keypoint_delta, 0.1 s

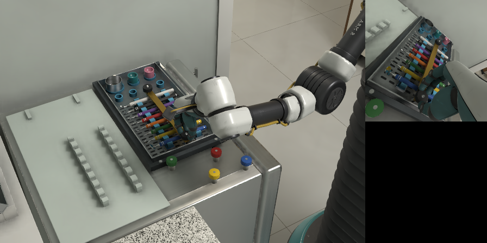R -3 847 911, -2 100 3, -46 -4 89, 17, tips 11 29 124, 24 61 125, 6 61 125, -10 43 56, -22 42 51. Base. Camera 901, -1 67 75, 100 1 0

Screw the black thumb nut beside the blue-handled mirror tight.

R500499499493499513505500488t500501500i500499500m500499500r500500500l500500500 B500500500
